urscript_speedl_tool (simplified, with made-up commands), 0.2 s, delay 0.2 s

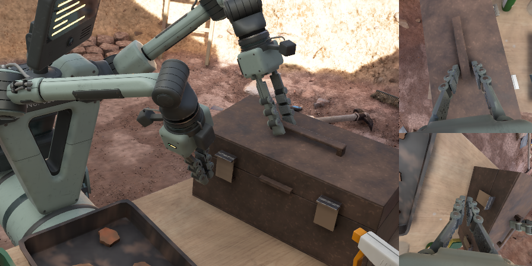R 43 557 815, 27 90 35, 54 -44 72, 5. L 203 502 936, 40 86 -30, -60 0 -80, 34. Camera 705, 3 50 87, 100 -6 0

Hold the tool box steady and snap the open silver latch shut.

right: speedl(in_tool([-0.002, -0.059, -0.092, 0.01, 0.03, 0.01]), a=5)
right: rq_move(157)
left: speedl(in_tool([0.054, 0.004, -0.103, 0.01, 0.00, 0.00]), a=5)
left: rq_move(33)
